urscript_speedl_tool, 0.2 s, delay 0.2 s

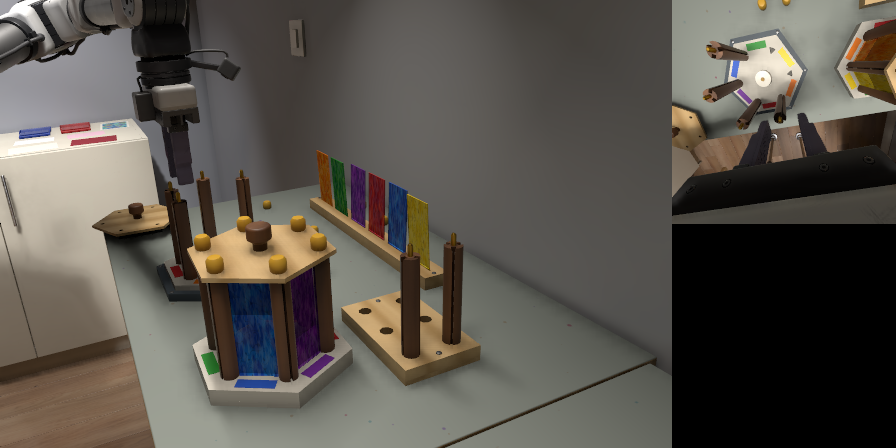R -227 204 771, 0 100 0, 47 0 -88, 38. Base. Camera 388, -2 35 93, 100 5 0

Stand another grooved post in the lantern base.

speedl(in_tool([0.126, 0.181, -0.036, 0.00, 0.00, -0.29]), a=5)
rq_move(166)
set_base([0.000, 0.000, 0.00])
